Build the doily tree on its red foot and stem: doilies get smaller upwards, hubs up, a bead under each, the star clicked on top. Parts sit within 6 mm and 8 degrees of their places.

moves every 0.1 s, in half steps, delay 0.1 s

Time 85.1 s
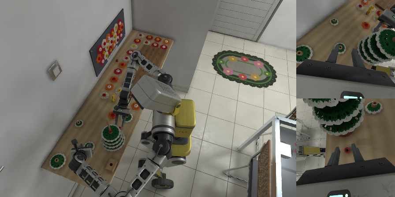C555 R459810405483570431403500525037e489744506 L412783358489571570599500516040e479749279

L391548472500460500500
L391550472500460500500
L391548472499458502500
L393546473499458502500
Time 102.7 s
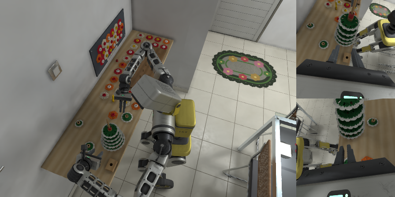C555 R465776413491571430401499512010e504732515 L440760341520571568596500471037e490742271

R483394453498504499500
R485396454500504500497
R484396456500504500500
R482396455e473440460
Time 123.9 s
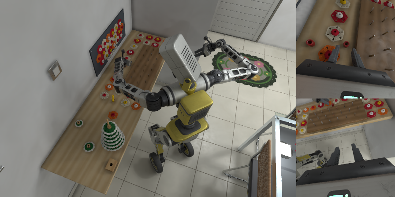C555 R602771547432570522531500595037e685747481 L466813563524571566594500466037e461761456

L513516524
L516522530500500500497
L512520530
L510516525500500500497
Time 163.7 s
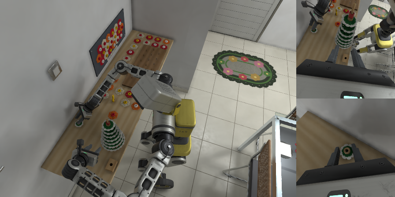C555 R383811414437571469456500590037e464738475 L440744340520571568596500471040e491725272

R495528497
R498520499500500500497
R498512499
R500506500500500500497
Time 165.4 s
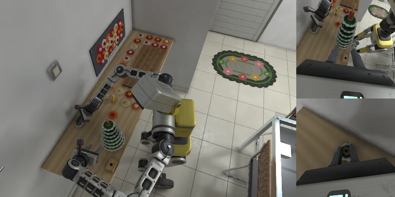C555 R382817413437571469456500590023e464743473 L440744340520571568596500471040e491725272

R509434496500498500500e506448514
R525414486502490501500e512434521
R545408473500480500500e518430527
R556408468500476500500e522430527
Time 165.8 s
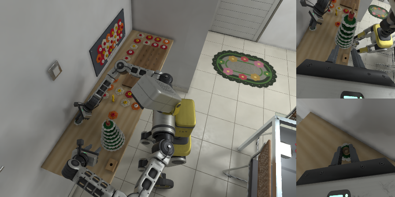C555 R385805411437571467453500588022e465734475 L440744341520571568596500471040e491725272

R562406466500474500500e526430524
R564406462500472500500e529436523
R564408462500472500500e528446521
R564408462500472500500
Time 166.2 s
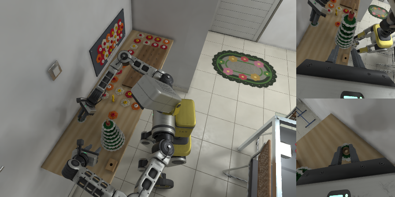C555 R398785404444570456438499578022e470720481 L440744340520571568596500471040e491725272

R564408465501472498500
R564408465501474498500
R564408462500474500500
R564408462498472499500
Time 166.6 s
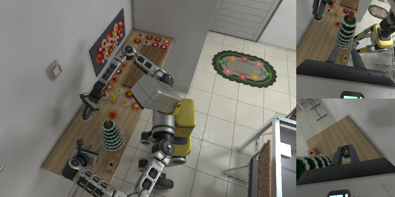C555 R411766397454571446424499564022e476712485 L440744341520571568596500471040e491725272

R563408464498472499500
R562406466500474500500
R563408464500474500500
R565410463500472500500e508474488
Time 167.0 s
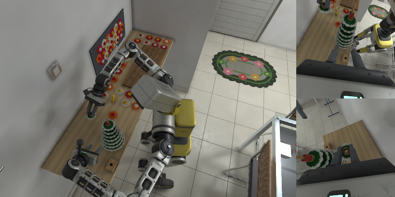C555 R425746389466571438412499548022e479707486 L440744341520571568596500471040e491725272

R569418461500472500500e506472483
R578442456500474500500
R581474454501476498500
R567500464501482498500
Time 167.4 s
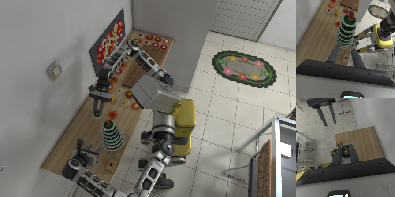C555 R440729381478571433405499530022e480702483 L440744340520571568596500471040e491725272

R547512474498490499500
R524512487498494499500
R509508496
hold
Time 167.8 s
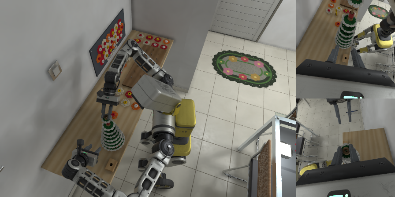C555 R451730375485571431402500521022e479701481 L440744340520571568596500471040e491725272

hold
R500500500
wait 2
R498504499
R498510499
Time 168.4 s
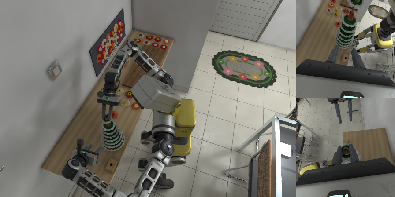C555 R451731375486571431402500520022e479702481 L440744340520571568596500471040e491725272

R498516499
R500516500
R500514500
R500514500
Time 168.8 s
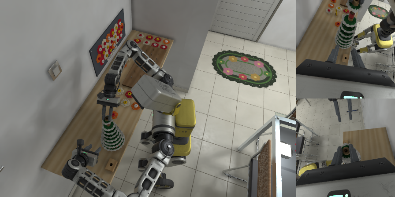C555 R451734375486571431402500520022e479702482 L440744340520571568596500471040e491725272

R500524500
R500532500
R500526500
R500512500500500500509
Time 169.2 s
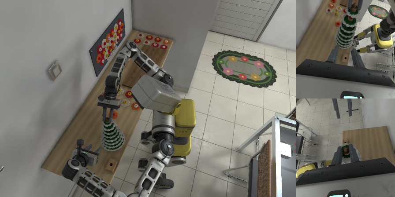C555 R451739375486571431402500520022e478704482 L440744340520571568596500471040e491725272

hold
hold
hold
R499498502
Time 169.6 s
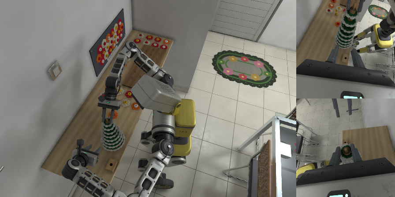C555 R451740375486571431402500520031e478704482 L440744340520571568596500471040e491725272

R503498513
R506496528e518500527
R509498558
R509506585500498500500
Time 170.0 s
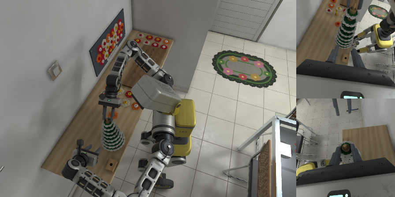C555 R452739379486571431402500520031e479705485 L440744340520571568596500471040e491725272

R504532596500494500500
R495556591500490500500
R487570588500488500500
R487572589500490500500e542560555
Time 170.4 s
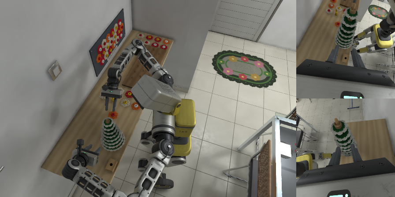C555 R451747398489570430401500515031e487715500 L440744340520571568596500471040e491725272

R488572590502490501500
R487570588502490501500
R487570589501488498500
R487570589501488498500
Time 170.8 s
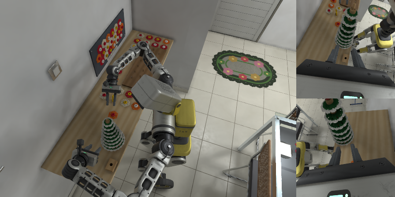C555 R449762418494570429400500508031e497728511 L440744340520571568596500471040e491725272

R487570589502490501500
R487570588502490501500
R487570589500490500500
R487572589500488500500
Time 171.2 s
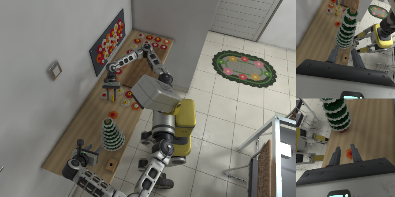C555 R446777437500571429400500500031e505736516 L440744340520571568596500471040e491725272

R487572589502488501500
R487570588502490501500e505514503
R487568588502490501500e496512498
R487566583500490500500e491516496
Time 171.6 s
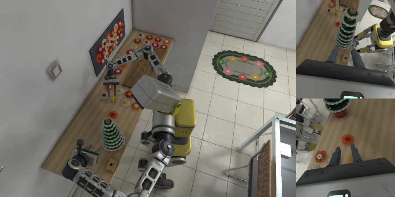C555 R443793456505571429400500492031e508741517 L440744340520571568596500471040e491725272

R490552564500492500500e483514494
R494536544502494501500
R496518522
R497508510
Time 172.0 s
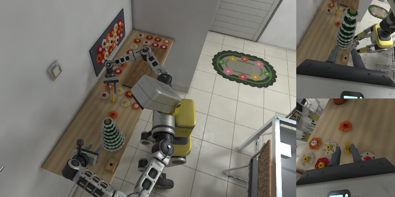C555 R442802468509571430401500487031e506744516 L440744340520571568596500471040e491725272

R499502502500500500500
hold
R500500500
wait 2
R500518487500500500497
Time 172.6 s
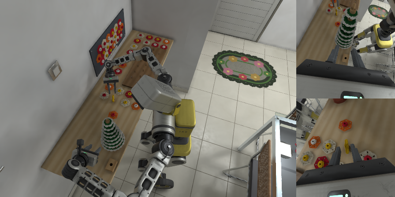C555 R441803469509571430401500487031e505744516 L440744340520571568596500471040e491725272

R502536474
R504546470500500500497
R504544475500500500497
R503534486500500500497
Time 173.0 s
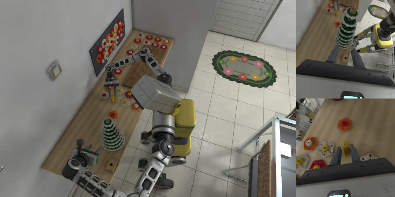C555 R442810464509571430401500487025e504746515 L440744340520571568596500471040e491725272

R501524494500500500497
R501514498500500500497
R499508497500500500497
R500504500500500500497
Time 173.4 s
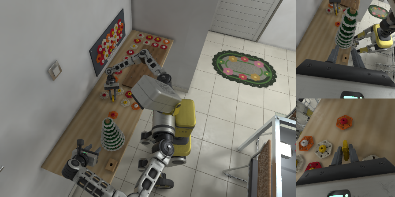C555 R442815463510571430401500486019e502748514 L440744340520571568596500471040e491725272

R500502500500500500497
R499500502500500500497
R500500500500500500497
R500500500500500500497
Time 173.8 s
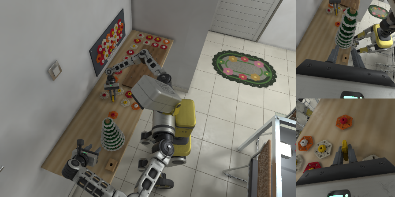C555 R442815463510571430401500486013e502749514 L440744340520571568596500471040e491725272

R500496500500500500497
R500482500500500500497
R501462498
R502438483500502500500
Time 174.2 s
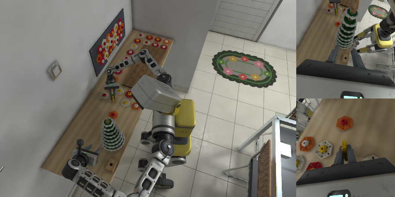C555 R442813463510571430401500486012e502748515 L440744340520571568596500471040e491725272

R504418464
R505412445500504500500
R506414429500506500500e503468504
R507416423500506500500
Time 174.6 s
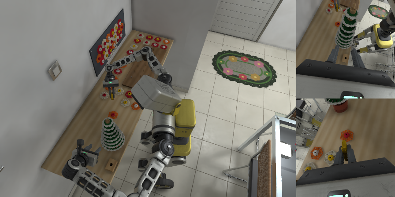C555 R443796454508571430401500489012e505744516 L440744340520571568596500471040e491725272

R508414421500506500500
R508416421500506500500
R508416421498506499500
R510416422498506499500
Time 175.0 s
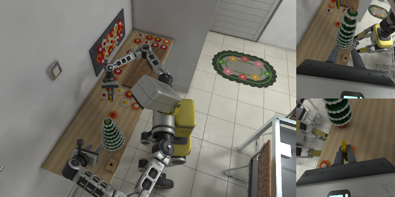C555 R445778437504571430400500493012e503737515 L440744340520571567596500471040e491725272

R508416421500506500500
R507416423500506500500e467454477
R507416423498506499500
R508416421497506501500
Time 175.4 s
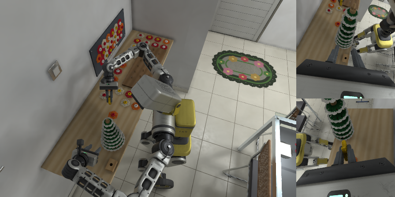C555 R446760420501571430400500498012e497730511 L440744340520571567596500471040e491725272

R510416422500506500500
R510416422500506500500
R507416423498506499500
R507416423497506501500e471438445
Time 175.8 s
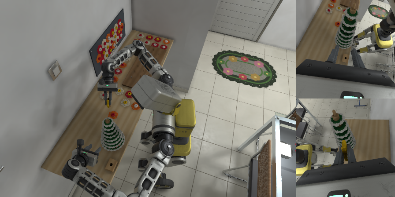C555 R448742404498571430400500502012e489719503 L440744340520571567596500471040e491725272

R509420420499506502500
R509438411500506500500
R509462406
R506486420
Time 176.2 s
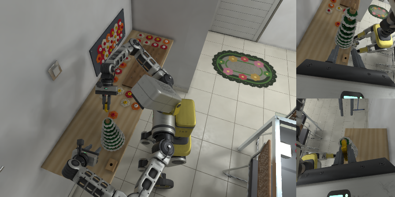C555 R450727385495571430400500506012e482706490 L440744340520571567596500471040e491725272

R505500445
R504504470
R501502489
R499500497
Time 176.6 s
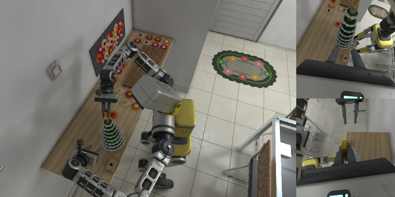C555 R451727375495571430400500507012e478702480 L440744340520571567596500471040e491725272

hold
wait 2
R500506500
R498512499
R498516499
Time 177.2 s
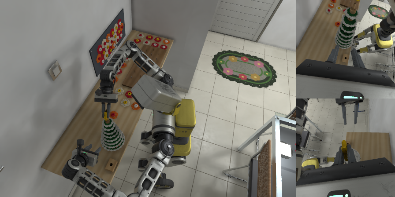C555 R451727375495571430400500507012e478702480 L440744340520571568596500471040e491725272

R500518500
R500520500
R500522500e503500504
R500522500
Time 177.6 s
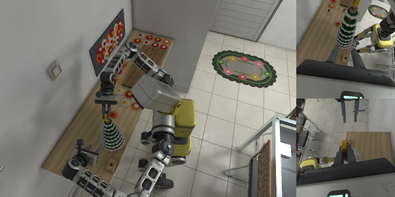C555 R451731375495571429400500507012e477704481 L440744340520571568596500471040e491725272

R500524500
R500524500
hold
R498516499
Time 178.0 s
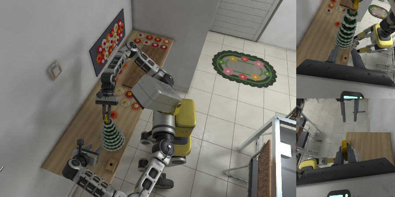C555 R451732375495569428400499507012e478704481 L440744341520571568596500471040e491725272

R498508499
R500504500504500500500
R500502500
hold
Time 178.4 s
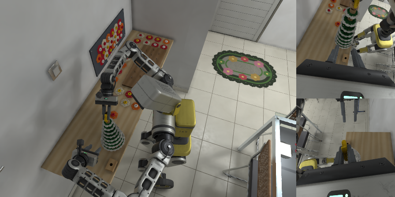C555 R451732375495570429400500507012e478703481 L440744340520571568596500471040e491725272

hold
hold
R500496500
R500492500
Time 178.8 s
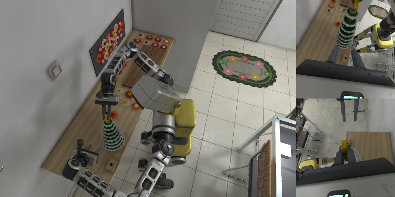C555 R451732375495570429400500507012e478703481 L440744340520571568596500471040e491725272

R500490500
hold
hold
hold
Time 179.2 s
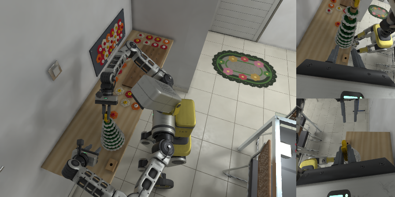C555 R451731375495571429400500507012e478703480 L440744340520571568596500471040e491725272

hold
R500504500
R500508500
R500508500
R499504502500500500522
hold
